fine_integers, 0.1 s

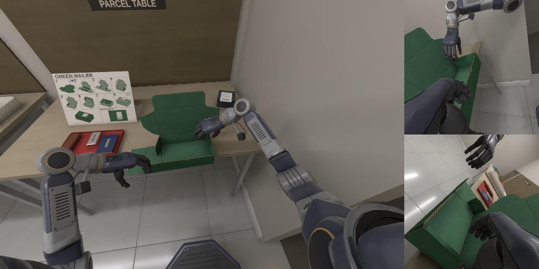R 577 -83 926, 30 13 -94, -10 99 11, 58, tips 15 11 124, 21 83 125, 3 83 125, -12 84 122, -28 86 110. L 388 201 945, -6 -16 -98, -54 83 -10, 71, tips 15 -2 125, 21 -88 126, 4 -89 125, -12 -90 121, -28 -92 108. Base. Head -6 47. Camera 112 -9 1449, 68 -8 -73, -11 -99 0
57693,-8299,92559,-1180,28202,1751,5776,1498,1052,12435,2131,8329,12545,347,8327,12513,-1243,8370,12223,-2790,8553,10953,38790,20112,94487,8532,-29060,2108,7144,1536,-218,12480,2104,-8806,12551,397,-8918,12542,-1240,-9001,12125,-2789,-9151,10844,0,0,0,-1116,8211

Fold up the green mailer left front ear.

58355,-4125,92516,274,29837,514,7423,1506,237,12377,2095,9139,12527,351,9101,12496,-1241,9253,12208,-2699,9141,10872,38812,20116,94430,8537,-29058,2117,6640,1536,-318,12480,2104,-8906,12551,397,-9018,12542,-1244,-8982,12125,-2711,-9192,10798,12,-2,-5,-1116,8210
